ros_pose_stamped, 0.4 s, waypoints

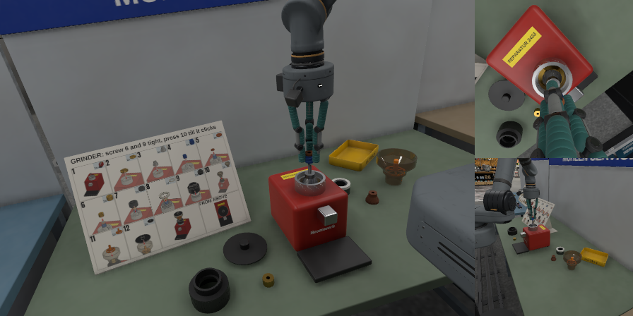R 422 187 230, 1 0 -100, -1 -100 0, 19. Base. Camera -139 465 542, 88 -18 -44, -25 -96 -12
pose: {position: {x: 0.4219, y: 0.1872, z: 0.2302}, orientation: {x: 1.000, y: -0.006, z: 0.003, w: 0.002}}
gripper: {position: 0.0194}
base: {forward: 0.0000, left: 0.0000, turn_left: 0.000}

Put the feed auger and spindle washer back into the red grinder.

pose: {position: {x: 0.4219, y: 0.1870, z: 0.2036}, orientation: {x: 1.000, y: -0.006, z: 0.001, w: 0.000}}
gripper: {position: 0.0099}
base: {forward: 0.0001, left: -0.0002, turn_left: 0.001}
